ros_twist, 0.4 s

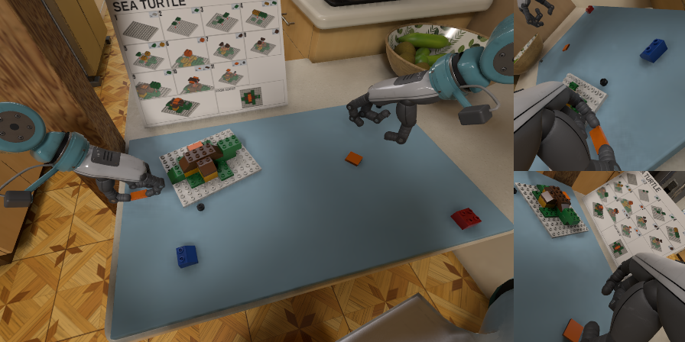R 430 -379 136, 0 -1 -100, 91 42 0, 26, tips 16 19 106, 16 76 108, 6 44 74. L 537 77 42, 0 0 -100, 17 99 0, 15, tips 18 -25 107, 18 -67 108, 7 -43 66. Base. Head -24 52. Camera 199 -31 470, 56 -25 -79, -41 -91 0

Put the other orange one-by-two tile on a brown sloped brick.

right_twist: {linear: {x: 0.000, y: 0.000, z: 0.000}, angular: {x: 0.00, y: 0.00, z: 0.00}}
right_gripper: {position: 0.026}
right_thumb: {thumb_x: 0.000, thumb_y: 0.000, thumb_z: 0.000}
right_index: {index_x: 0.000, index_y: 0.000, index_z: 0.000}
right_middle: {middle_x: 0.000, middle_y: 0.000, middle_z: 0.000}
left_twist: {linear: {x: 0.000, y: -0.008, z: 0.014}, angular: {x: 0.01, y: 0.00, z: 0.02}}
left_gripper: {position: 0.000}
left_thumb: {thumb_x: 0.000, thumb_y: 0.000, thumb_z: 0.000}
left_index: {index_x: 0.000, index_y: 0.000, index_z: 0.000}
left_middle: {middle_x: 0.000, middle_y: -0.003, middle_z: -0.004}
cmd_vel: {linear: {x: 0.000, y: 0.000}, angular: {z: 0.000}}
head: {pan: 0.00, tilt: 0.00}
